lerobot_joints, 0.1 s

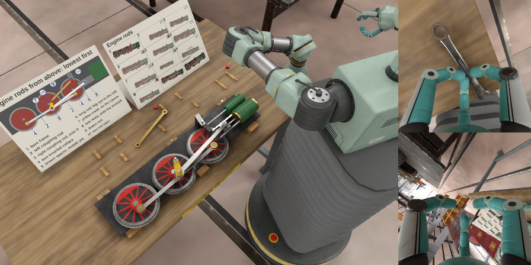R joints 64 88 -69 136 -136 44 105, 469 -313 211, 74 36 -57, -53 83 -16, 34, tips 0 -25 133, 22 13 133, -21 12 133. L joints 85 16 -107 113 -130 85 10, 390 4 13, 3 -6 -100, 40 -92 6, 7, tips 0 19 134, 6 -4 133, -6 -4 133. Torso joints 369. Base. Camera -348 684 1071, 51 -18 -84, -33 -94 0
{"right_j1.pos": 64.0, "right_j2.pos": 87.9, "right_j3.pos": -68.9, "right_j4.pos": 135.8, "right_j5.pos": -135.7, "right_j6.pos": 44.4, "right_j7.pos": 104.6, "right_grip.pos": 24, "right_thumb_x.pos": 0.0, "right_thumb_y.pos": -25.0, "right_thumb_z.pos": 132.5, "right_index_x.pos": 21.5, "right_index_y.pos": 12.5, "right_index_z.pos": 132.9, "right_middle_x.pos": -21.2, "right_middle_y.pos": 12.3, "right_middle_z.pos": 132.9, "left_j1.pos": 84.5, "left_j2.pos": 15.6, "left_j3.pos": -107.5, "left_j4.pos": 113.2, "left_j5.pos": -129.9, "left_j6.pos": 85.3, "left_j7.pos": 9.6, "left_grip.pos": 5, "left_thumb_x.pos": 0.0, "left_thumb_y.pos": 19.4, "left_thumb_z.pos": 133.7, "left_index_x.pos": 6.2, "left_index_y.pos": -4.0, "left_index_z.pos": 132.8, "left_middle_x.pos": -5.9, "left_middle_y.pos": -4.1, "left_middle_z.pos": 132.5, "t1.pos": 368.8, "forward.pos": 0.0, "left.pos": 0.0, "turn_left.pos": 0.0}

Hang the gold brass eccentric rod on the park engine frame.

{"right_j1.pos": 64.0, "right_j2.pos": 87.9, "right_j3.pos": -68.9, "right_j4.pos": 135.8, "right_j5.pos": -135.7, "right_j6.pos": 44.4, "right_j7.pos": 104.6, "right_grip.pos": 24, "right_thumb_x.pos": 0.0, "right_thumb_y.pos": -24.4, "right_thumb_z.pos": 132.7, "right_index_x.pos": 21.4, "right_index_y.pos": 12.5, "right_index_z.pos": 132.9, "right_middle_x.pos": -21.0, "right_middle_y.pos": 12.8, "right_middle_z.pos": 133.0, "left_j1.pos": 84.3, "left_j2.pos": 15.8, "left_j3.pos": -107.6, "left_j4.pos": 113.3, "left_j5.pos": -130.3, "left_j6.pos": 85.1, "left_j7.pos": 9.7, "left_grip.pos": 0, "left_thumb_x.pos": 0.0, "left_thumb_y.pos": 14.8, "left_thumb_z.pos": 130.8, "left_index_x.pos": 0.7, "left_index_y.pos": -1.1, "left_index_z.pos": 129.4, "left_middle_x.pos": -2.0, "left_middle_y.pos": -0.8, "left_middle_z.pos": 128.9, "t1.pos": 368.8, "forward.pos": -0.2, "left.pos": 0.1, "turn_left.pos": 0.0}
